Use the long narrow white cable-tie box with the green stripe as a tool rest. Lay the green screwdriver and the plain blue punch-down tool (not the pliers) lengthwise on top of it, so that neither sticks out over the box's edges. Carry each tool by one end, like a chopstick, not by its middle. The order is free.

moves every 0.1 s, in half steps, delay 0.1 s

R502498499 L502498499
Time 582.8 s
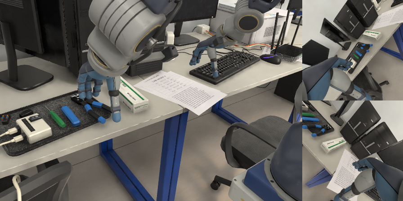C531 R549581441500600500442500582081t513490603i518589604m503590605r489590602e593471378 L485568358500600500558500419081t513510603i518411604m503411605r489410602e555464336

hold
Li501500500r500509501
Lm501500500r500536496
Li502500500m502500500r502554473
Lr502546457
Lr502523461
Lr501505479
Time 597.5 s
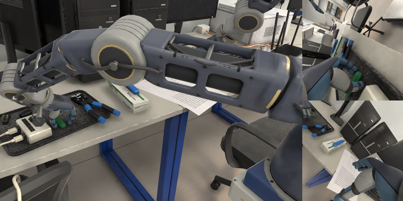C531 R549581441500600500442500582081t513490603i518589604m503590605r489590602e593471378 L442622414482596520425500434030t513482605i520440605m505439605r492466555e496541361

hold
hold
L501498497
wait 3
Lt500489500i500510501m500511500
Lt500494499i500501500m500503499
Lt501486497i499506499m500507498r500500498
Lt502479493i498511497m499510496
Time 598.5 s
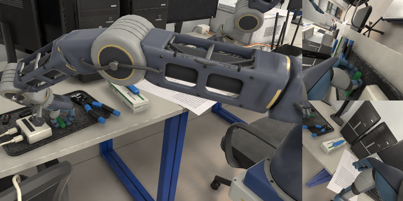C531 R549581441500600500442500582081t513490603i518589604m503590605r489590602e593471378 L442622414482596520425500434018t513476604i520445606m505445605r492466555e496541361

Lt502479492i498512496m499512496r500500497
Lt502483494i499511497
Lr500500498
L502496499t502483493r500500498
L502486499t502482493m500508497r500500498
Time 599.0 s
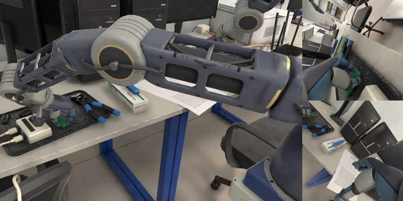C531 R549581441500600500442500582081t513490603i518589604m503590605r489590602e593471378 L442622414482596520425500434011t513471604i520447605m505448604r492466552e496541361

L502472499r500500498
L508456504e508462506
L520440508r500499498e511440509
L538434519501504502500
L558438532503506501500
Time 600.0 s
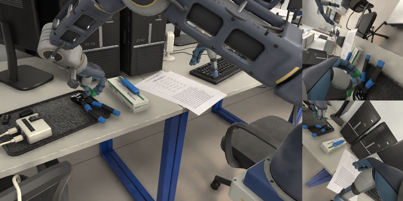C531 R549581441500600500442500582081t513490603i518589604m503590605r489590602e593471378 L466600429482596523420500440011t513471603i520447605m505448605r492464547e506511366

L592494550503508501500e534466527
L587500550503506501500
L580504546502504499500
L567506537
L553508529500502500500
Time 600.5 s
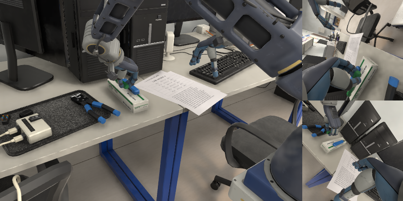C531 R549581441500600500442500582081t513490603i518589604m503590605r489590602e593471378 L489600442483595526417500444011t513471603i520447605m505448605r492464547e514503372

L535506518
L515502508
hold
L502498499
hold
L501506497503500501500
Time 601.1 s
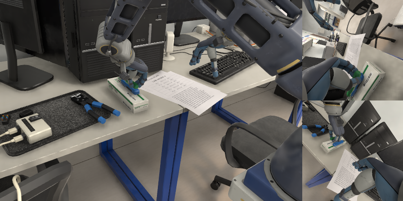C531 R549581441500600500442500582081t513490603i518589604m503590605r489590602e593471378 L495602446483595526417500445011t513471603i520447605m505448605r492464547e516502374

L501518496506500504500
L501528496506500506500
L500534494506500504500
L501532496505502503500
L499526498
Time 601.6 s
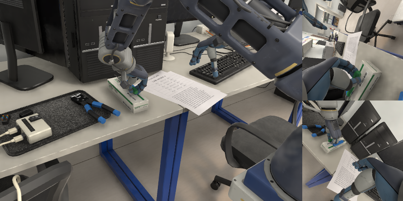C531 R549581441500600500442500582081t513490603i518589604m503590605r489590602e593471378 L495608446480593530417500445011t513471603i520447605m505448605r492464547e513506373

L502516499
L502510499
hold
L502500499
hold
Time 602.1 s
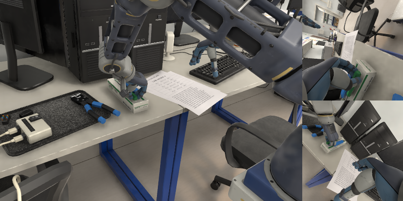C531 R549581441500600500442500582081t513490603i518589604m503590605r489590602e593471378 L495613445480593531416500445011t513471603i520447605m505448605r492464547e510509373

hold
Lt501487495i499507497m500506497
Lt500495498i499503499m500502499
Lt500501500i500499500m500499500
Lt500503500i500497500m500497500
Lt500505500i500495500m500495500
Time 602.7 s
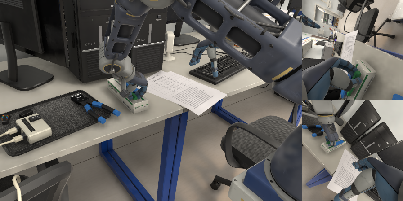C531 R549581441500600500442500582081t513490603i518589604m503590605r489590602e593471378 L495613446480593531416500445014t513473604i520445605m505446605r492464547e511509373

Lt500510500i500491500m500491500r500501504
Lt500509501i500494501m500494501
Lt500506501r500500505
L501496497r500501505
L501480497
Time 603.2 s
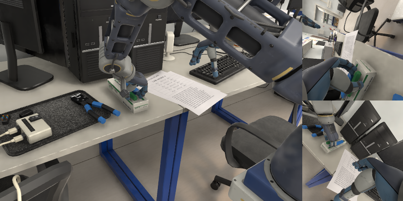C531 R549581441500600500442500582081t513490603i518589604m503590605r489590602e593471378 L495613445480593531416500445031t513482604i520438606m505439605r492465551e511509373

L499460498r500501503
L493440490e523458493
L486428477
L476426464
L465434450
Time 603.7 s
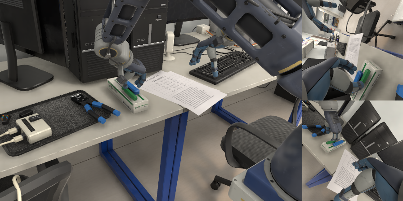C531 R549581441500600500442500582081t513490603i518589604m503590605r489590602e593471378 L492599442479593531416500445031t513483605i520438606m505439606r492466555e515501370

L461444443
L459454444
L465464450
L473476460
L485486480
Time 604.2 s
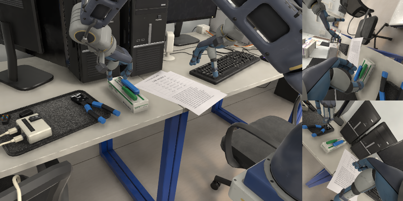C531 R549581441500600500442500582081t513490603i518589604m503590605r489590602e593471378 L482586428480593531416500445031t513483605i520438606m505439606r492466555e517493360

hold
L502498499
R502498499
hold
hold
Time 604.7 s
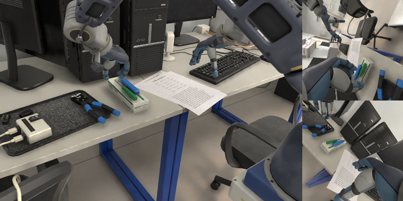C531 R549581441500600500442500582081t513490603i518589604m503590605r489590602e593471378 L480585426480593531416500445031t513483605i520438606m505439606r492466555e516492359

hold
hold
hold
hold
hold
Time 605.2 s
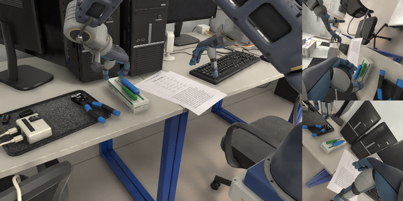C531 R549581441500600500442500582081t513490603i518589604m503590605r489590602e593471378 L480585426480593531416500445031t513483605i520438606m505439606r492466555e516492359

done
